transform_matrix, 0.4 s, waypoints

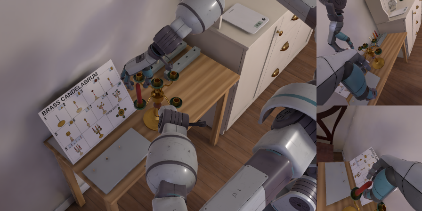R 649 216 347, 2 -1 -100, 70 71 1, 36, tips 22 30 153, 30 86 154, 5 86 154. L 417 290 321, 0 0 -100, -82 57 0, 65, tips 22 -15 153, 30 -100 155, 5 -100 155. Base. Camera -68 888 1485, 41 -45 -79, -75 -67 -1
right matrix: -0.709 0.705 0.021 0.649 0.705 0.709 -0.006 0.216 -0.019 0.011 -1.000 0.347; gripper: 0.036; thumb: 0.022 0.030 0.153; index: 0.030 0.086 0.154; middle: 0.005 0.086 0.154
left matrix: -0.572 -0.820 -0.001 0.417 -0.820 0.572 -0.002 0.290 0.002 0.000 -1.000 0.321; gripper: 0.065; thumb: 0.022 -0.015 0.153; index: 0.030 -0.100 0.155; middle: 0.005 -0.100 0.155
base: 0.000 0.000 0.000

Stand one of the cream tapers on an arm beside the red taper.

right matrix: -0.709 0.705 0.003 0.668 0.705 0.709 -0.008 0.187 -0.008 -0.004 -1.000 0.383
left matrix: -0.572 -0.820 -0.001 0.417 -0.820 0.572 -0.002 0.289 0.002 0.000 -1.000 0.320; gripper: 0.064; thumb: 0.021 -0.015 0.153
